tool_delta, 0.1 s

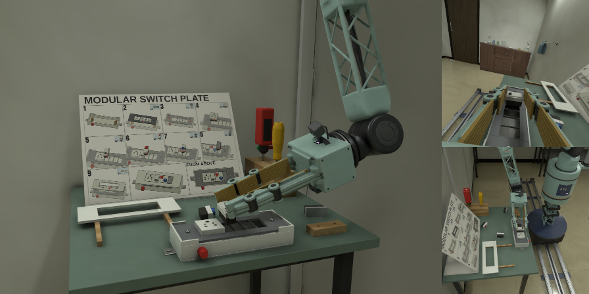R 25 254 730, -89 33 -30, -34 -7 94, 49. Camera 344, 0 20 98, 100 -1 0

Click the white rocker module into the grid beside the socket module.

R495499503500499500489
